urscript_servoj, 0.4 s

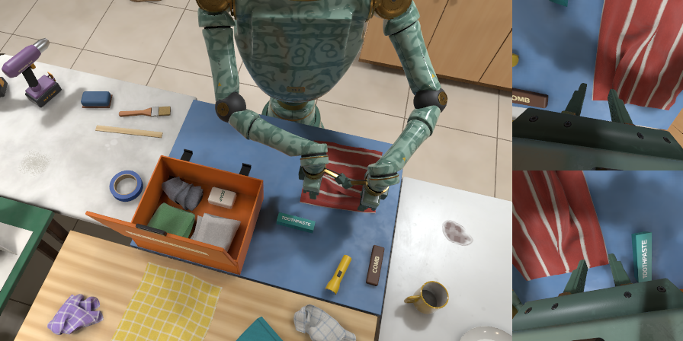R joints 51 -4 -65 70 77 -108 18, 438 70 81, 1 10 -99, 98 -20 -1, 40. L joints 45 32 -50 84 93 -113 -28, 471 220 78, -7 -8 -99, -98 21 5, 40. Torso joints 410. Base. Camera 1073 -58 1368, -47 -4 -88, -5 100 -2
servoj([0.8814, -0.0635, -1.1376, 1.2177, 1.3409, -1.8916, 0.3056]) # right
rq_move(163) # right
servoj([0.7827, 0.5645, -0.8813, 1.4687, 1.6173, -1.9755, -0.4859]) # left
rq_move(162) # left
set_torso([0.410])
set_base([0.000, 0.000, 0.0000])

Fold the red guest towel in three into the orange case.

servoj([0.8757, -0.1381, -1.1449, 0.9857, 1.2944, -1.7743, 0.1582]) # right
rq_move(170) # right
servoj([0.7352, 0.5317, -0.8936, 1.3942, 1.5116, -1.8872, -0.4973]) # left
rq_move(169) # left
